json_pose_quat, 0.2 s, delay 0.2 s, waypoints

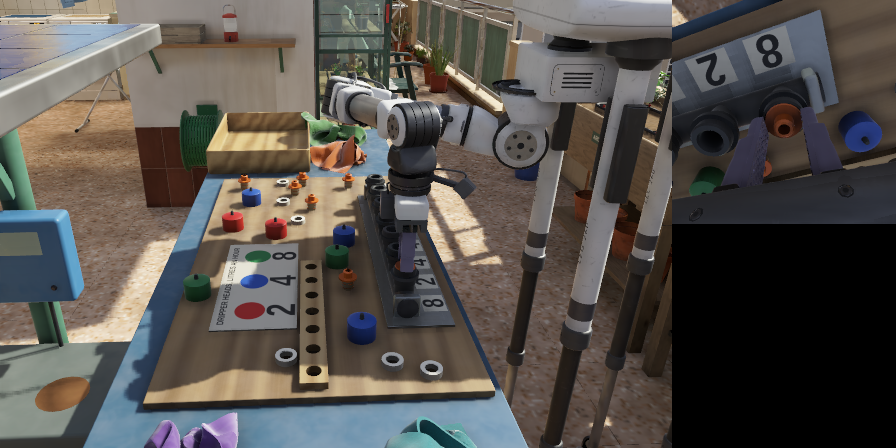R 488 305 105, 0 1 -100, 0 100 1, 31. Base. Camera 576 1125 548, 3 -91 -42, -100 -3 0
{"arm": {"position": [0.488, 0.305, 0.105], "rotation": [0.000, -0.002, 1.000, 0.003], "gripper": 0.031}, "base": [0.000, 0.000, 0.000]}

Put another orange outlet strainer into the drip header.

{"arm": {"position": [0.491, 0.304, 0.122], "rotation": [0.000, 0.000, 1.000, 0.000], "gripper": 0.033}, "base": [-0.001, 0.000, 0.000]}
